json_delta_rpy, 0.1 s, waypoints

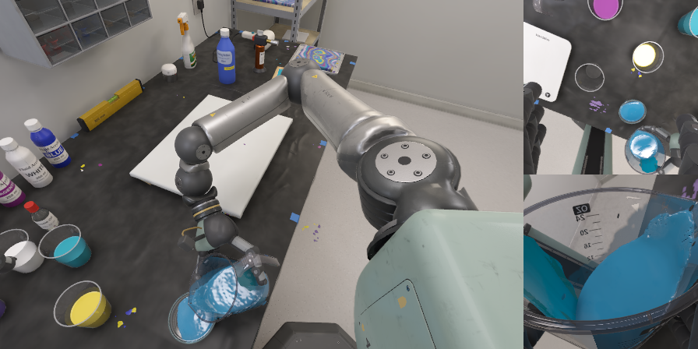R 298 -191 88, -45 77 -46, 79 10 -61, 90, tips 0 -55 145, 23 54 147, 0 52 146, -23 50 146. L 558 -57 324, 0 0 -100, 0 -100 0, 126, tips 0 76 145, 23 -74 147, 0 -74 147, -23 -74 147. Camera 274 -22 627, -3 -65 -76, -100 -2 5

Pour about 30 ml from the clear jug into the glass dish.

{"right": {"position": {"x": 0.1, "y": 0.0, "z": 0.1}, "grip": 0.60, "thumb": {"thumb_x": 0.0, "thumb_y": 8.4, "thumb_z": 0.0}, "index": {"index_x": 0.0, "index_y": -5.1, "index_z": 0.5}, "middle": {"middle_x": 0.0, "middle_y": -7.5, "middle_z": 0.0}, "ring": {"ring_x": 0.0, "ring_y": -6.3, "ring_z": 0.1}}, "left": {"position": {"x": -0.3, "y": 0.1, "z": 0.1}, "rotation": {"roll": -0.1, "pitch": -0.1, "yaw": 0.0}}}
